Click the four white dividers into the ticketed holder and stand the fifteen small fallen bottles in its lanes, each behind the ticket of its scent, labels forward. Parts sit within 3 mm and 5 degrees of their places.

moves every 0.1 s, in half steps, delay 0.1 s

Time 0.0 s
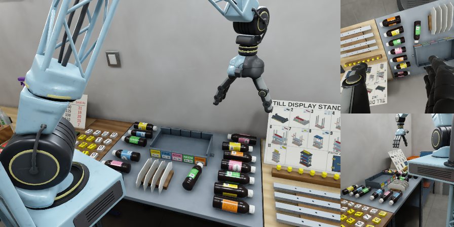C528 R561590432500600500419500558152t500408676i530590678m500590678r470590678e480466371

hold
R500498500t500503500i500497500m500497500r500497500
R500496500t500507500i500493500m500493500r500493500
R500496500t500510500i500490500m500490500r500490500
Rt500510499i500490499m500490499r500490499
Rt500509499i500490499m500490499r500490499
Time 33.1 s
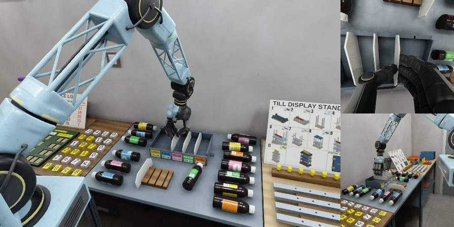C528 R499653484486599509406483531000t500490674i530510679m500511678r470510678e476502404

R500508500502500499500
R499516498503500501500
R499522498503500501500
R500522500
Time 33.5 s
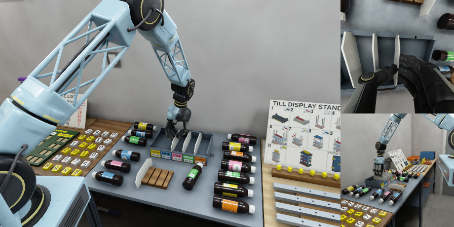C528 R498656484485598510407483531000t500490674i530510679m500511678r470510678e477503404

R500522500
R500526500
hold
hold
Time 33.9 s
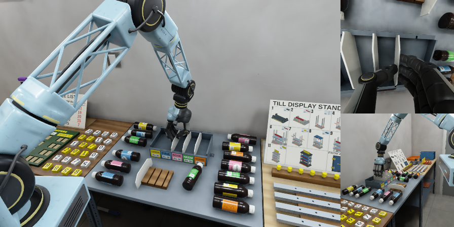C528 R499656484485598511407482531000t500491674i530511678m500511678r470511678e478504404

R498516501
R498508501
R498502501
R498500501
R500498500
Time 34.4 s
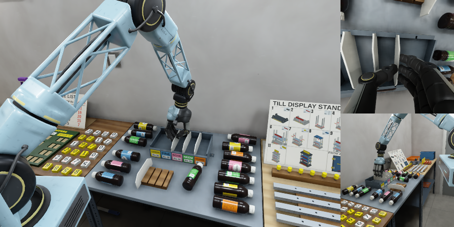C528 R499656484485598511407482531000t500490674i530510678m500511678r470510678e478504404

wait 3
R498496501
hold
hold
R500500500t500513494i500492497m500493497r500492497
R500504500t500501500i500499500m500499500r500499500
Rt500499500i500501500m500501500r500501500
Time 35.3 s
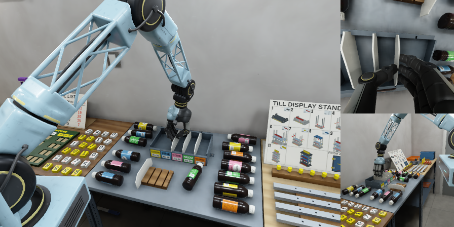C528 R499656484485598511407482531000t500490674i530511679m500511678r470511678e478503404

hold
R498496501t500499499i500501499m500501499r500501499
R497484497t500499500
R486468484t500495500i500505500m500505500r500505500
R473456465t500493500i500506500
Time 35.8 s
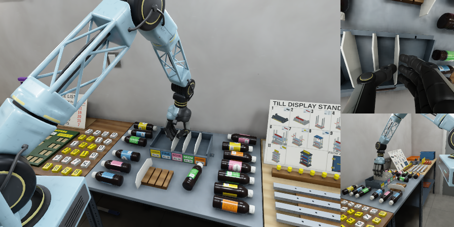C528 R498655484485598511407482531002t500486675i530512678m500512678r470512678e477502403

R452456440497500499500t500493501
R432464420496500499500t500497501i500502500r500502500e454430463
R422474408494500500500t500499501e451434462
R421484405e455442462
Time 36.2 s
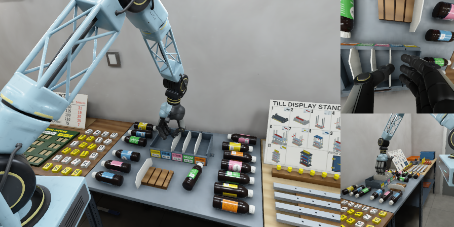C528 R489646472486599510406484531013t500480675i530518678m500517678r470517678e470490396

R423496404494500500500
R423508404494500500500
R424524408
R431540416496500501500
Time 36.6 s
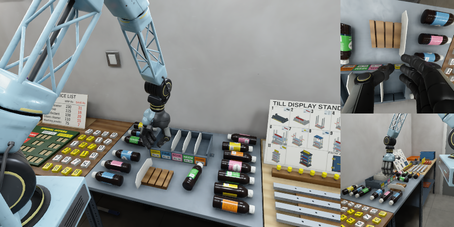C528 R472645451487599507406485532013t500480676i530518678m500517678r470517678e461478389

R452552440
R474554469
R490534489
hold
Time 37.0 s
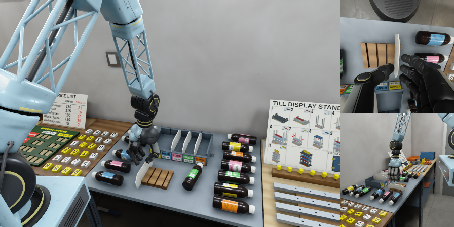C528 R461655438486599505406485532013t500480676i530518678m500517678r470517678e461480390

R500500500
R500500500
R498502501
R492514503498500494500
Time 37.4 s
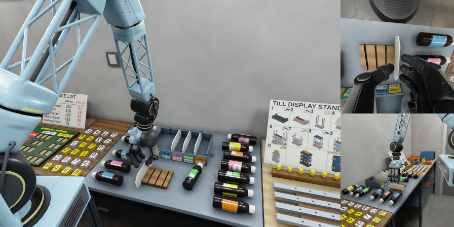C528 R461656438486599505406485532013t500480676i530518678m500517678r470517678e462481391

R487528505496500489500t500501500i500497500m500498500r500498500
R487536505496500489500t500505500i500494500m500495500r500494500
R492534503497500492500
R499520498t500505500i500494500m500495500r500494500
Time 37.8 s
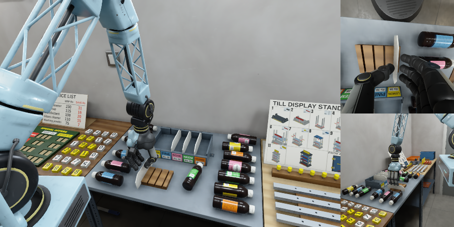C528 R459661439492600503406491532011t500481676i530516679m500516678r470516678e456483399

Rt500505500i500494500m500495500r500494500
Rt500505500i500494500m500495500r500495500
Rt500501500i500498499m500499500r500499499
Rt500510495i500494497m500496498r500495497
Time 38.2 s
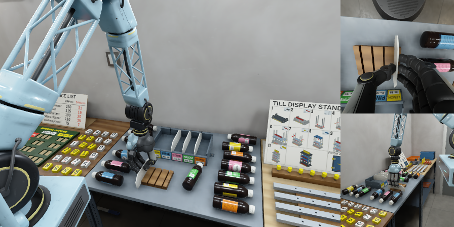C528 R459664438493600503406492532001t500486676i530510679m500510678r470510679e455485402

Rt500520489i500489494m500491495r500489494
R501496502t500527485i500485493m500487493r500485493
R503476509
R509452520m500487494
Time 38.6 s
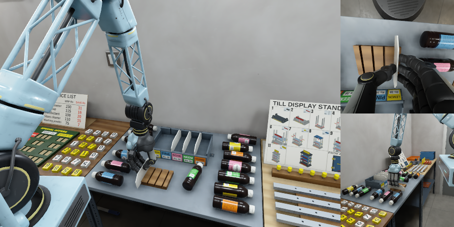C528 R459663439493600503406492532000t500488675i530509678m500509677r470509678e455485402

R524438547i500485493
R538438574
R549448593e495500504
R551460601e502514518
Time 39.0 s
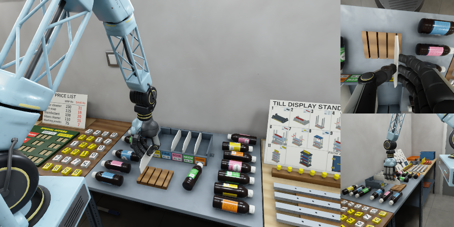C528 R465651450493600503406493532000t500488675i530509678m500509677r470509678e452479397

R552470603e509526526
R554478602e514534533
R554484602
R551490599
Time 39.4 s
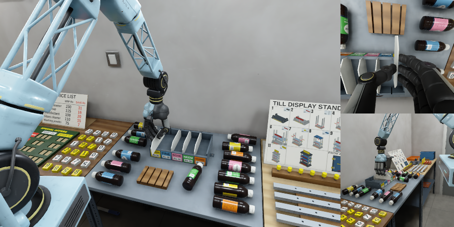C528 R476644473493600502406492532000t500488675i530509678m500509677r470509678e454484403

R543500583
R531506559
R516504528
R505500509
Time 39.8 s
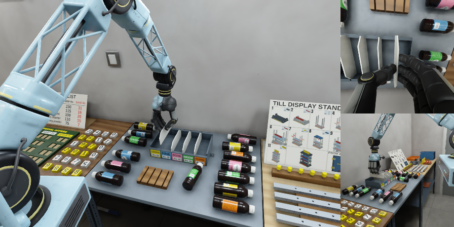C528 R484644488493600502406492533000t500488675i530509678m500509677r470509678e458493410

hold
hold
R499504498503500509500
R499506498504500518500
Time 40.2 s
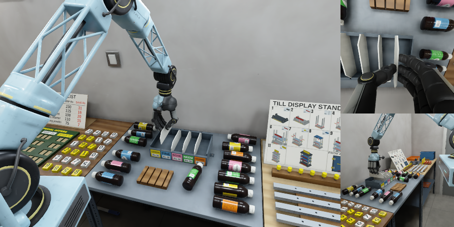C528 R484644489492600503406492532000t500488675i530509678m500509677r470509678e458494411

R503508497505502513500
R502510499
R496514501501500502500
R500516500
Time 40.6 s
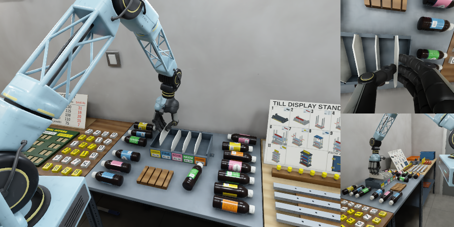C528 R484646489485599505407484533000t500488675i530509678m500509677r470509678e465496408

R502512499
R499504498
hold
hold
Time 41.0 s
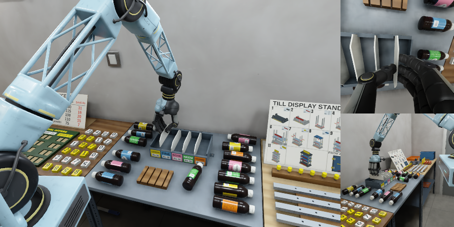C528 R484648488484599505407484533000t500488675i530509678m500509677r470509677e466498409

R501508504
R502516506
R501518504
R500516500
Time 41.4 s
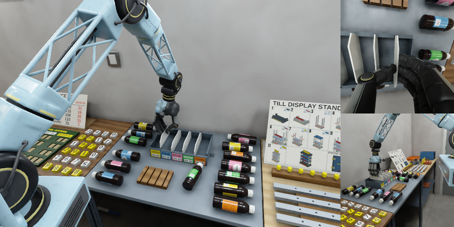C528 R485651489484599505407484533000t500488675i530509678m500509677r470509678e466499410

R500514500
R500514500
R500510500
hold
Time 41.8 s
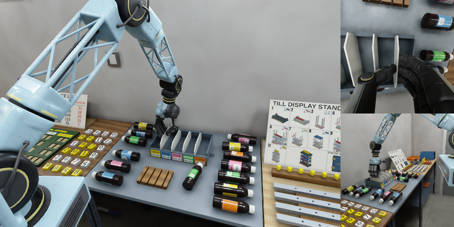C528 R485654489484599505407484533000t500488675i530509678m500509677r470509678e467501411

R500500500
hold
R500500500
R499508498
R499516498
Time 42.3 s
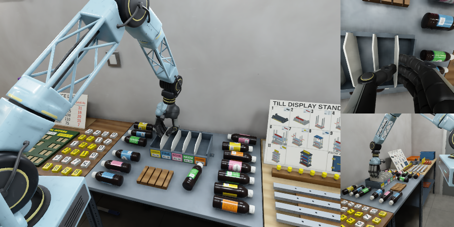C528 R485654489484599505407484533000t500488675i530509678m500509677r470509678e467502411

R500522500
R501520502
R500522500
R500526500
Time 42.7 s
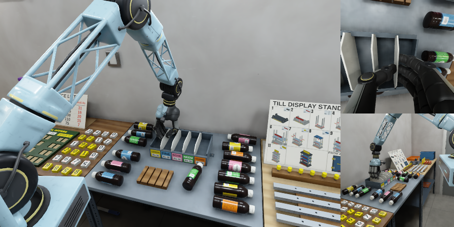C528 R485657489484599505407484533000t500488675i530509678m500509677r470509677e468503412

hold
hold
R498516501
R498506501
R498502501
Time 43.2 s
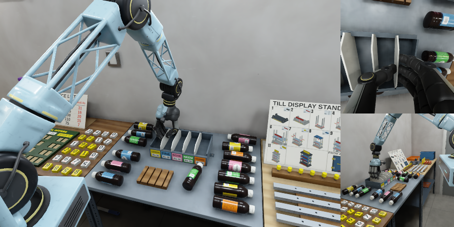C528 R485657489484599505407484533000t500488674i530509678m500509677r470509677e468504412

R498498501
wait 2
R500502500t500513494i500492497m500493497r500492497
R500504500t500501500i500499500m500499500r500499500
Rt500499500i500501500m500501500r500501500
hold
R500496500t500500499i500501500m500501500r500501500
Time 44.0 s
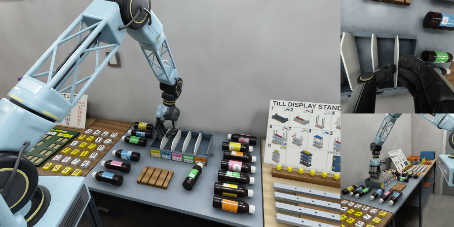C528 R485657489484599505407484533001t500486675i530510678m500510677r470510678e468503412

R500484500t500499500i500501500m500501500r500501500
R500466500t500496500i500505500m500505500r500505500
R500452500t500494500i500507500m500506500r500506500
R500448500
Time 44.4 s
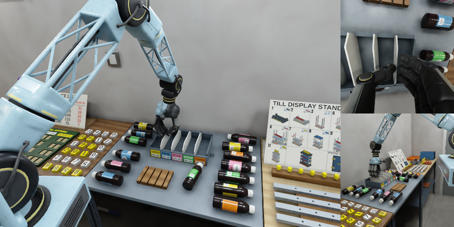C528 R485652489484599505407484533006t500484675i530513678m500513677r470513678e467501411

R500452500t500497500r500503500e481472488
R498470501e485484494
R498488501t500500501m500501501r500501500
hold
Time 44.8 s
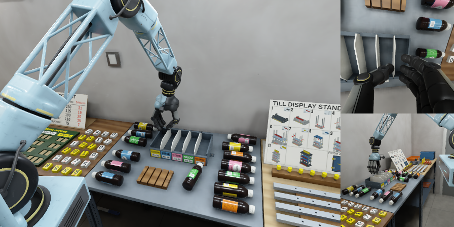C528 R484643489484599505407484533013t500480675i530518678m500517677r470517678e464496408

hold
Ri500501500r500501501
Rt500490504i500515504m500510503r500515504
Rt500466508i500548506m500534507r500548506
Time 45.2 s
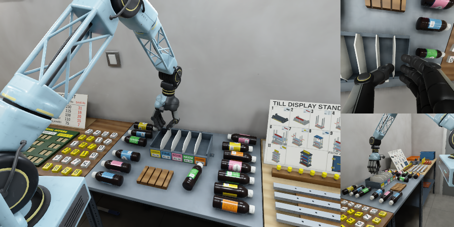C528 R485643489484599505407484533015t500480676i530518678m500518678r470518678e464496408

Rt500446505i500580494m500553504r500580494
Rt500441497i500579483m500557497r500579483
Rt500456494i500554480m500543493r500554480
Rt500475494i500525487
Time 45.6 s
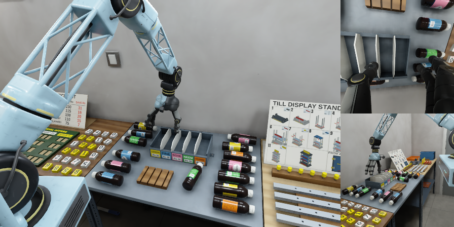C528 R485643489484599505407484533123t500427682i530600674m500574683r470599674e464496408

Rt500485495i500516489r500516489
Rt500493497i500512490r500512491
R498498501500498500500t500498498m500500499r500509492
R491488503500496500500t500504499m500496500
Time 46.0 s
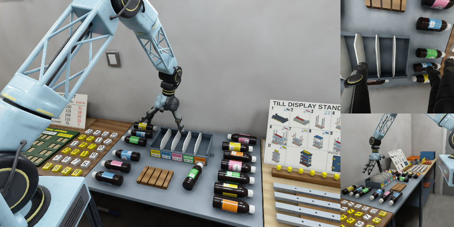C528 R485643489484599505407484533152t500408677i530622660m500590678r470622659e464496408

R479478507500494500500t500508499m500492499
R468482511500486500500t500509499m500490500
R461492515500476500500t500510499m500490499
R459498516500472500500t500509500m500490500
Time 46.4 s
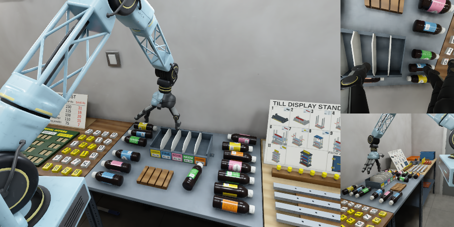C528 R479640491484599504405484525139t500417676i530625657m500580678r470619662e462494408

R458502514499470498500t500508500m500490500
R458504514500470500500t500506500m500489500
R457508517500470500500t500506500m500489500
R459510516500470500500t500507500m500488500
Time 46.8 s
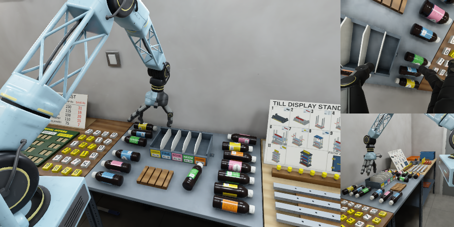C528 R470641494484599500401484503117t500426676i530625657m500567678r470619662e460495410

R458508514500470500500t500508499m500489500
R458508514500470500500t500508499m500488500
R460510514500470500500t500508500m500488500
R460512514500470500500t500508500m500488500
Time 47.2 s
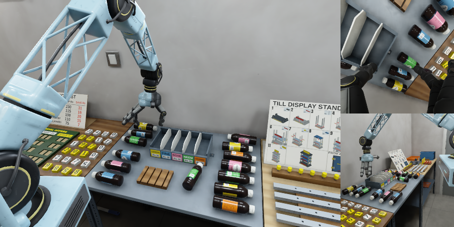C528 R462643497485599496403484480095t500435676i530625657m500553678r470619662e458497414

R458512514500470500500t500509500m500488500
R460512514500470500500t500510500m500489500
R460514514500470500500t500510500m500488500
R459514516502470499500t500509500m500488500
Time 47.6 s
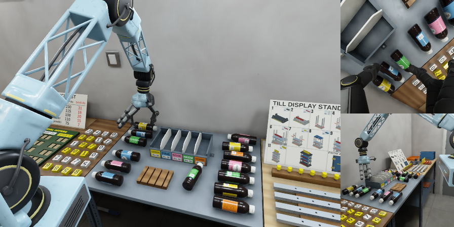C528 R453645500486599493410485459072t500444676i530625657m500539678r470619662e456500418

R459514516502472499500t500510500m500495500
R462514513500472500500t500511500m500495500
R460516514500470500500t500512500m500497500
R460518514500470500500t500512500
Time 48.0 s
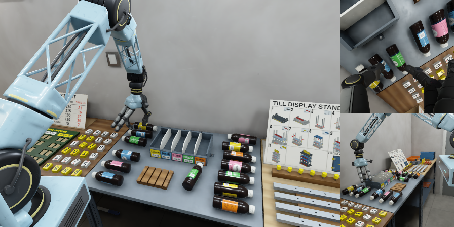C528 R444649503488599490422485440052t500455676i530625657m500531678r470619662e454504422

R462518513500470500500t500512500
R462516513501470502500t500503499i500499501m500494498r500505496
R460518514501470502500t500510497i500494505m500481494r500502498
R462520513502470499500t500502500i500500501m500501500r500505495
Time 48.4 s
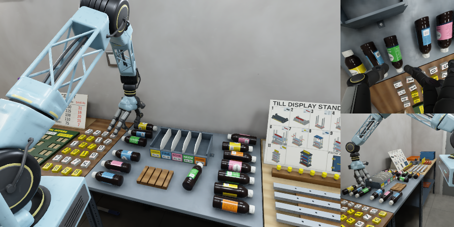C528 R436652506490599488437484424037t500466676i530624657m500526677r470620661e451508426

R462520513502470499500t500504499m500499500r500504496
R462520513500472500500t500500501m500510503r500503497
R466522512500476500500
R470526510500482500500i500501499
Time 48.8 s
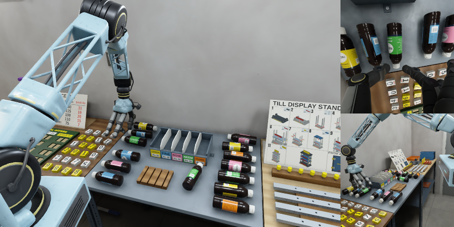C528 R428657509493599487455485412032t500469675i530624658m500525677r470619662e448513431

R475528507500490500500r500507494
R487518505502496499500
R496506501r500508493
Rr500503497
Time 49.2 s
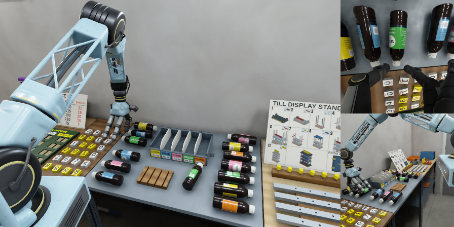C528 R424662510495599486462485409035t500469675i530624657m500527678r470623659e446517434

hold
R500504500
R499518498e494508508
R499536496t500501500m500499500
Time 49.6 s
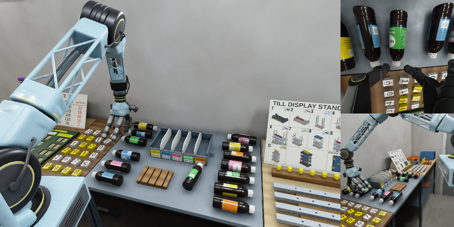C528 R424662510494599487461486409035t500469675i530624657m500528678r470624657e446517434

R496546495t500500501
R499542496t500503500i500497503m500495499r500497502
R501526497t500501500i500501500m500500501r500501500
R501512497t500504500m500497501
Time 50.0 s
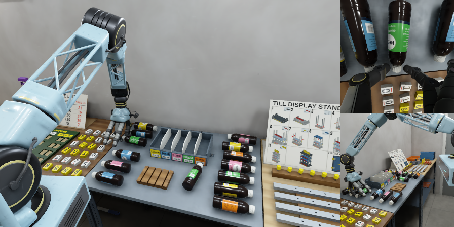C528 R423671509494599487462485409032t500470676i530624658m500525677r470623658e445522437

Rt500505500i500501499m500497501
R500500500m500495500
Rt500505500m500496500
Rt500502500m500496499r500499501
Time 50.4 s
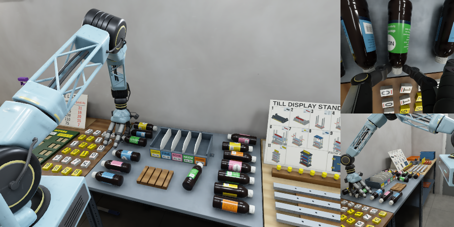C528 R423672509494599487461486409025t500474676i530623659m500522678r470625657e445522438

Rt500504498i500499500m500492497r500496504
Rt500507497i500495504m500487495r500493506
R500498500i500492506r500493506
R502490499t500507498i500493505r500492506
R505478496499498498500i500496503r500492506
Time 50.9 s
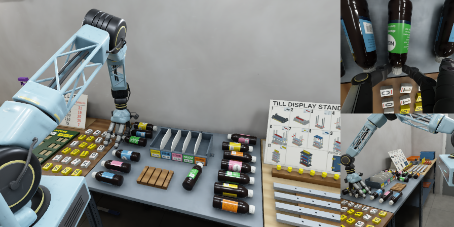C528 R423672509494599487461486409022t500475675i530614666m500521678r470619662e445523438

R511458494499496496500i500499501r500492506
R518440492498496494500t500507498r500492505
R532424487496496489500i500501499r500492505
R544416481497494484500r500492505
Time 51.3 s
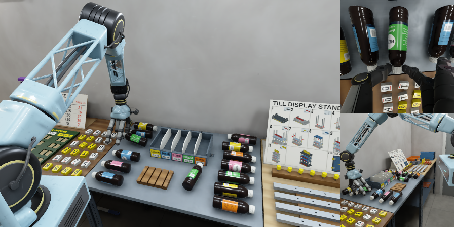C528 R426664508497599486463486408022t500475675i530608670m500521678r470610669e445516435

R555420475497494484500r500492505
R566430469497494484500i500497502
R572448469500496487500i500495503
R572462469501498491500
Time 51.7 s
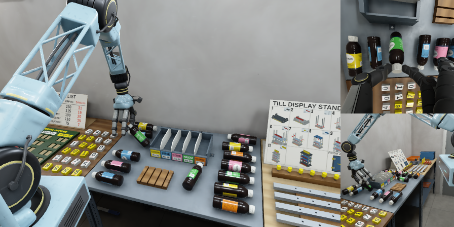C528 R438647503509598485466489407022t500475675i530608670m500521678r470601674e443503427

R568472470504498499500
R559480475504498507500
R544482481506500513500i500498501
R532482487506500517500
